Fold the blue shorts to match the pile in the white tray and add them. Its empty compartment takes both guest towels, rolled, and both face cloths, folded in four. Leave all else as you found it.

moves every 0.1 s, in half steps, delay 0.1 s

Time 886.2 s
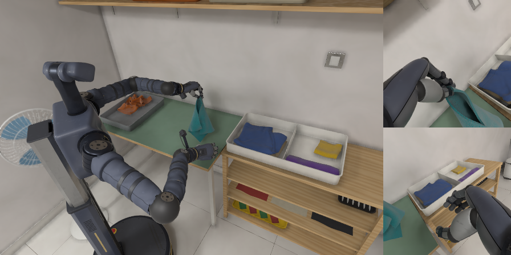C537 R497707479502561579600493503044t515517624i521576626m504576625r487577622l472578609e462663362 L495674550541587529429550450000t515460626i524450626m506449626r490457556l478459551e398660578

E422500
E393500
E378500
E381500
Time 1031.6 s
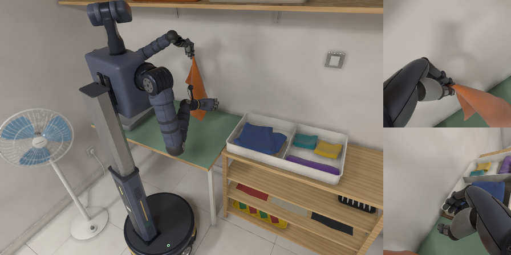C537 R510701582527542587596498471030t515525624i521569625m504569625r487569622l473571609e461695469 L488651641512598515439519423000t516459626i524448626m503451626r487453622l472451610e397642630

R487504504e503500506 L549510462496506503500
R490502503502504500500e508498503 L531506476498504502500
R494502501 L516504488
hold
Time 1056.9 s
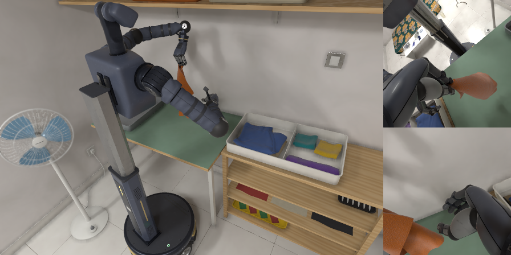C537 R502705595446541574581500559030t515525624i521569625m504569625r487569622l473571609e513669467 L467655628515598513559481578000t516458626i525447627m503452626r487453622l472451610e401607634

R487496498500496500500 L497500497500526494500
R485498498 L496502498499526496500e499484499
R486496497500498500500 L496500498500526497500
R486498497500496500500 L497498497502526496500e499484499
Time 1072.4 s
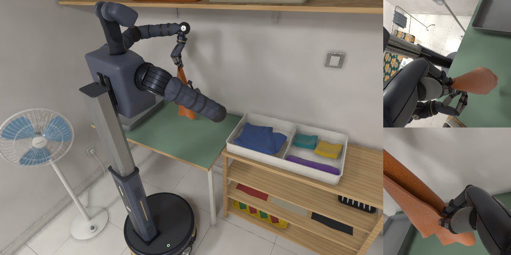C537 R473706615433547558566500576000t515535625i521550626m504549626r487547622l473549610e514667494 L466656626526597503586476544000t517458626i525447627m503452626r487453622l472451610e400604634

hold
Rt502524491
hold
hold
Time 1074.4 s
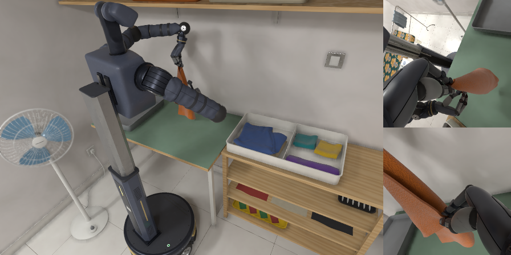C537 R473706615433547558566500576000t515537625i518550625m504549626r487547622l473549610e514667494 L466656626526597503586476544000t517458626i525447627m503452626r487453622l472451610e400604634

R501500499 L500498500500492500500
R506498497501500499500 L501498501500484503500
R509496495502500496500 L501500501498476504500
R510496493 L503500500498470504500e501494499
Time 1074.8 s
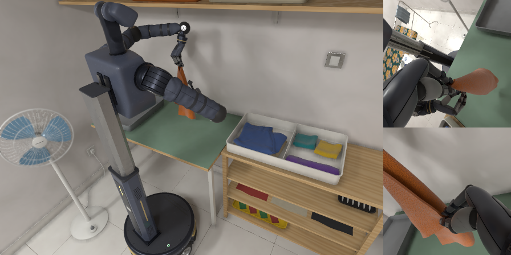C537 R474705615434547558566499576000t515537625i518550625m504549626r487547622l473549610e514667494 L466656627524597505583477551000t517458626i525447627m503452626r487453622l472451610e400604634

R513496493503500497500 L501500501500466506500
R514496495503500497500 L501498501500466506500
R512496495503498497500 L501500501498466504500
R510494496503498497500 L503500503498466504500
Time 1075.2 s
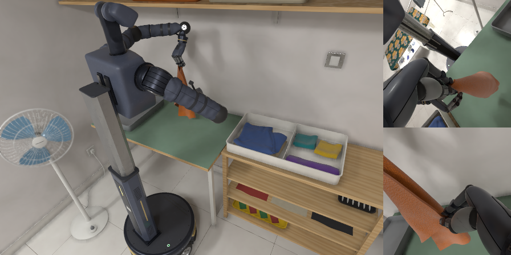C537 R477704613434548559565496576000t515537625i518550625m504549626r487547622l473549610e515666492 L466656627518598510566480573000t516458626i525447627m503452626r487453622l472451610e400604634

R513496496502500496500 L503500503498466504500
R513496496502500496500 L503500503498466504500
R513496496503500497500 L504500504498466504500
R513496496503500497500 L503498503498468504500
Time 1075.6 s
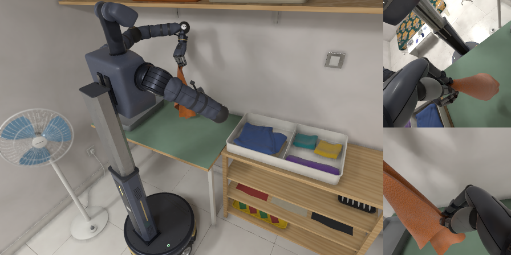C537 R480704613436548559565493576000t515537625i518550625m504549626r487547622l473549610e516666490 L467656628511599513546483587000t516458626i525447627m503452626r487453622l472451610e399605634

R513496496503500497500 L503498503498468504500e496492501
R511494498503500497500 L504500504498466504500
R511496498502500496500 L504500504497466503500
R513494499502500496500 L501500504496466501500
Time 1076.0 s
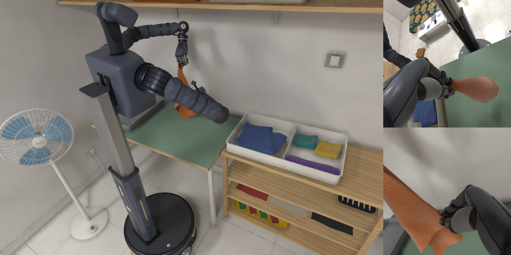C537 R482703612437549560565491576000t515537625i518550625m504549626r487547622l473549610e516666489 L467656629505599514526485595000t516458626i525447627m503452626r487453622l472451610e398604634

R511494500502498496500 L503500506496466501500
R511496500502498496500 L503500506496466501500
R511496500502500496500 L503500506493468501500
R514496501502500496500 L504500504493468501500
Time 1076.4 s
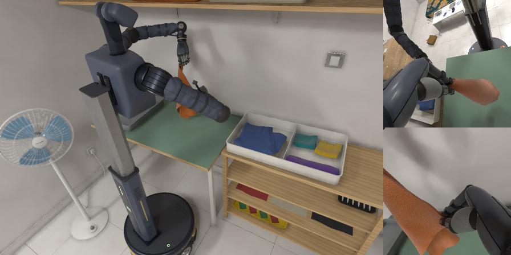C537 R485702612438550560564488576000t515537625i518550625m504549626r487547622l473549610e517664489 L468656630501599511501489599000t516458626i525447627m503452626r487453622l472451610e395606636

R513494502502498496500 L504500504496466501500
R513494502 L503500506496466501500e481498506
R513494502502500496500 L503500506494466503500
R513494502500500494500 L503500506493466501500
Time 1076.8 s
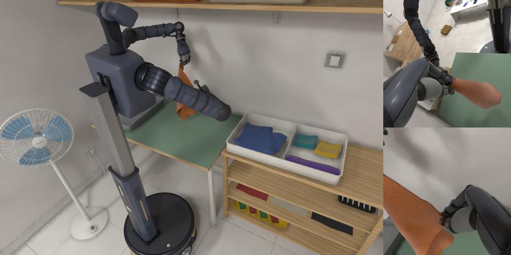C537 R488701613439551560563485576000t515537625i518550625m504549626r487547622l473549610e518662489 L468656631497600506476493597000t516457626i525447627m503452626r487453622l472451610e392607637

R513496499500498494500 L503502506494466500500
R514494501 L504500507496468501500
R515494502502500496500 L505500506496468501500e484494504
R517492501502500496500 L505500506496466501500t502474490
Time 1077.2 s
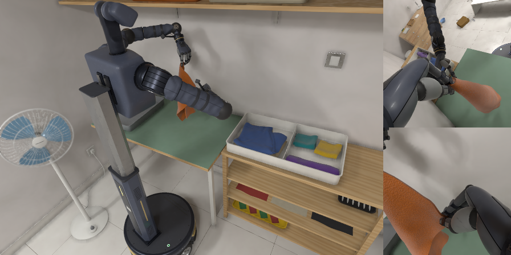C537 R491700613440553560562483577000t515537625i518550625m504549626r487547622l473549610e520660489 L469657632495600501453497588000t516457626i525447627m503452626r487453622l472451610e388607638

R516492499500500494500 L503500506494466500500
R516490499499500493500 L503500506494466497500
R514492501499500493500 L503502506495466494500
R515490502499500493500 L503502506495466494500
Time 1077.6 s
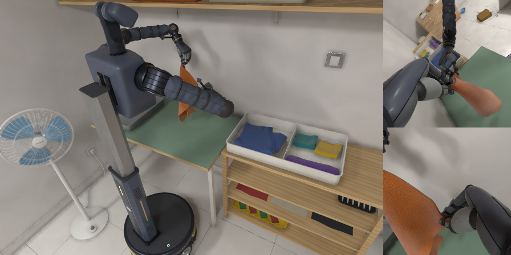C537 R495698613443556560561480577000t515537625i518550625m504549626r487547622l473549610e522658489 L470657634497600496432500573000t516457626i525447627m503452626r487453622l472451610e382607639

R517490501498500491500 L503502506496468496500
R518490499499500490500 L504500504496468496500e469494501
R520488498500502492500 L505500506495466494500
R519488497499502493500 L505500506495466494500
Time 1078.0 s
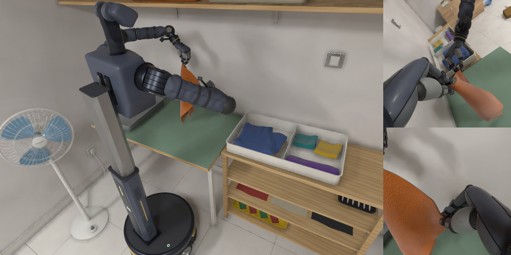C537 R499696613447560560560476577000t515537625i518550625m504549626r487547622l473549610e524653489 L472657635503600492414506551000t515457626i525447627m503451626r487453622l472451610e374607640

R518488499498500491500 L504502504496466496500
R520488501498500491500 L503502506497466494500
R521486500499500493500 L505502506496468493500e477488499
R520486498499500493500 L505502506495468494500
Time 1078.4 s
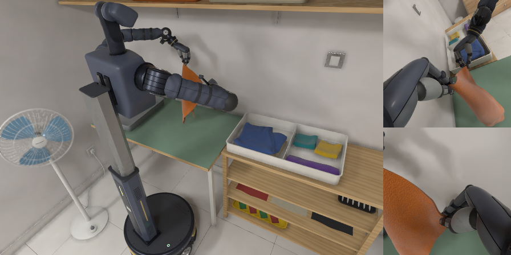C537 R503694613450564559559474577000t515537625i518550625m504549627r487547622l473549610e526650490 L473658636508599490405511531000t515457626i525447627m503451626r487453622l472451610e370607640

R521488497498500491500 L506502503496466496500
R520486498499500490500 L506502503496466496500
R516488499 L506502503496474496500
R510492499499500496500 L503500503497484497500
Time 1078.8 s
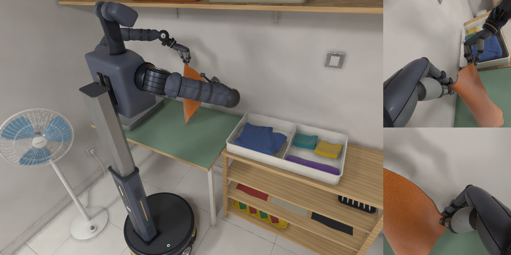C537 R508691612455567559557471577000t515537625i518550625m504549627r487547622l473549610e528644490 L474658637515598489401515505000t515457626i525447627m503451626r487453622l472451610e365603639

R507496499 L501500501499492499500
hold
hold
hold
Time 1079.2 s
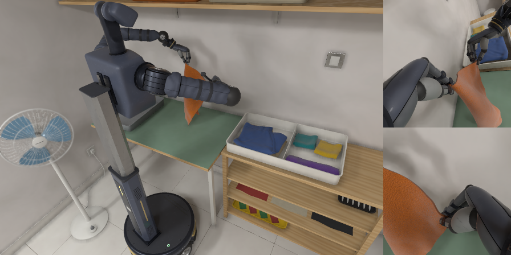C537 R509690612455568558557471577000t515537625i518550625m504549627r487547622l473549610e529643490 L475659637516598489401516501000t515457626i525447627m503451626r487453622l472451610e365603639

hold
hold
hold
hold
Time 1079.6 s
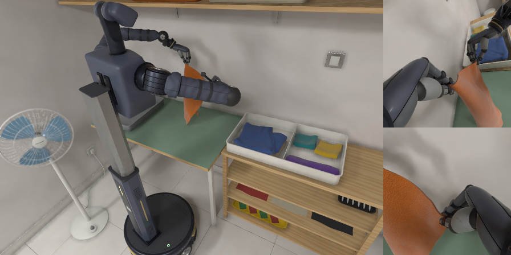C537 R509690612455568558557471577000t515537625i518550625m504549627r487547622l473549610e529643490 L475659637516598489401516502000t515457626i525447627m503451626r487453622l472451610e365603639

hold
hold
hold
hold
